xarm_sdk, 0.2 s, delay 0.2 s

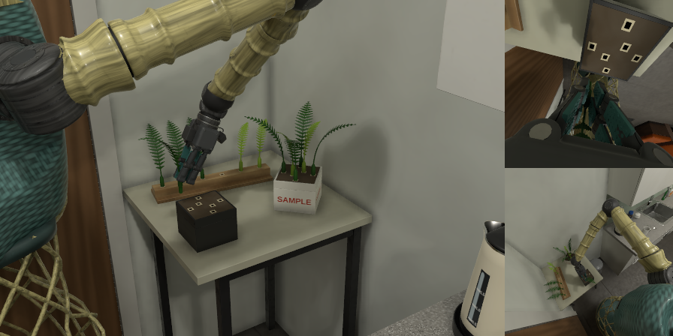R 521 -68 187, -45 16 -88, -37 -93 3, 11. Base. Camera -433 -1130 893, 68 59 -44, 64 -76 -3
arm.set_servo_cartesian([521.0, -67.5, 187.4, 178.2, 28.7, -22.8])
arm.set_gripper_position(84)
base.move(0.0, 0.0, 0.0)

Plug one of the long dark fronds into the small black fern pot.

arm.set_servo_cartesian([522.3, -102.7, 158.6, 179.7, 28.0, -38.0])
arm.set_gripper_position(0)
